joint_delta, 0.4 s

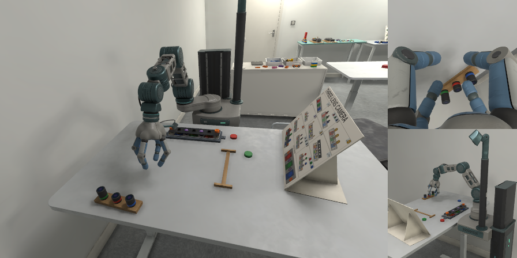R joints 60 -64 31 79 6 51 1, 675 -132 103, 32 -5 -95, 95 -3 32, 59, tips 0 -39 158, 38 0 157, 0 39 158, -39 0 158. Torso joints 579. Base. Camera 1165 189 568, -82 -23 -52, -23 97 -7

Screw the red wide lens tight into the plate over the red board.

R423651625302483516232499t500501500i500500500m500500500r499500499
